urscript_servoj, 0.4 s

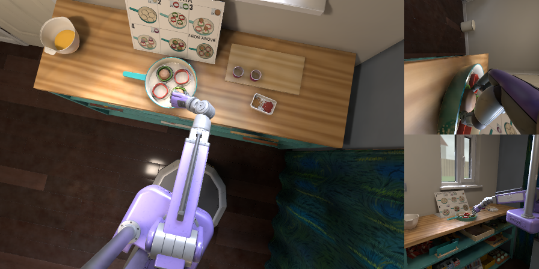R joints -16 75 29 57 -64 -147, 556 300 39, 54 40 -73, -60 80 0, 25, tips 14 15 122, 15 77 123, 7 33 70, -8 29 64, -17 31 57. Torso joints 691. Base. Camera 364 61 1105, 7 4 -100, 47 -88 0
servoj([-0.2781, 1.3044, 0.029, 0.9978, -1.1164, -2.5725])
rq_move(187)
set_thumb([0.014, 0.015, 0.122])
set_index([0.015, 0.077, 0.123])
set_middle([0.007, 0.033, 0.070])
set_ring([-0.008, 0.029, 0.064])
set_little([-0.017, 0.031, 0.057])
set_torso([0.691])
set_base([0.000, 0.000, 0.0000])

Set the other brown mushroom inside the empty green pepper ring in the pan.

servoj([-0.2718, 1.3377, 0.026, 0.9835, -1.1295, -2.5365])
rq_move(162)
set_thumb([0.014, 0.008, 0.122])
set_index([0.016, 0.084, 0.123])
set_middle([0.007, 0.034, 0.073])
set_ring([-0.008, 0.029, 0.067])
set_little([-0.017, 0.032, 0.059])
